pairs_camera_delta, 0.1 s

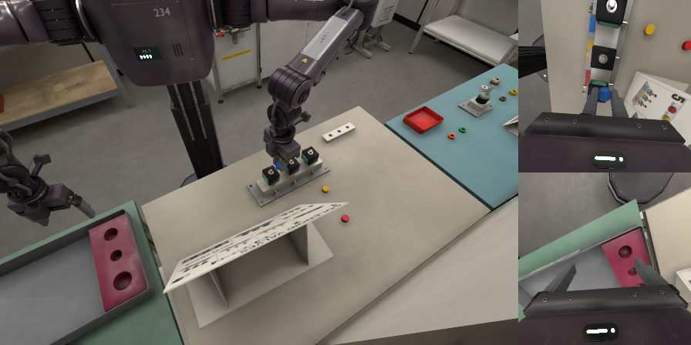R -517 121 686, 2 58 81, 98 -16 9, 110. L 64 -26 792, 1 59 81, 57 66 -49, 23. Base. Camera 1620, -2 -58 -81

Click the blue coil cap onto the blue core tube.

R: position x=+0 y=+0 z=+1 | L: position x=+50 y=-29 z=+22 rotation rx=+0.1 ry=-13.5 rz=-18.7 grip=-22 | base forward=+0 left=+0 turn_left=+0.0
